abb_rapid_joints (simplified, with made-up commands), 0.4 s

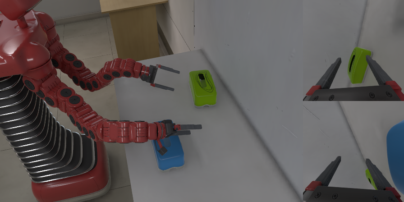R joints 39 24 11 12 65 -27 -108, 727 -583 165, 93 11 -35, -36 50 -79, 80. L joints -33 20 -10 20 -36 -24 128, 738 -250 171, 89 -29 -34, -43 -30 -85, 80. Torso joints 446. Camera 486 -1340 1033, 9 75 -66, 98 -20 -10
T_ROB_R: MoveAbsJ [38.8,24.4,11.2,11.8,65.4,-26.6,-107.9], v10, fine, tool0;
T_ROB_R: g_MoveTo 80.0;
T_ROB_L: MoveAbsJ [-33.0,19.9,-9.9,19.8,-35.5,-23.9,128.5], v10, fine, tool0;
T_ROB_L: g_MoveTo 80.0;
Set_torso [446.4];

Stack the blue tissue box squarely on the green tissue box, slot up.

T_ROB_R: MoveAbsJ [48.5,27.0,11.9,7.2,72.1,-28.9,-131.5], v300, fine, tool0;
T_ROB_L: MoveAbsJ [-46.4,20.6,-9.7,18.7,-48.7,-25.5,140.3], v300, fine, tool0;
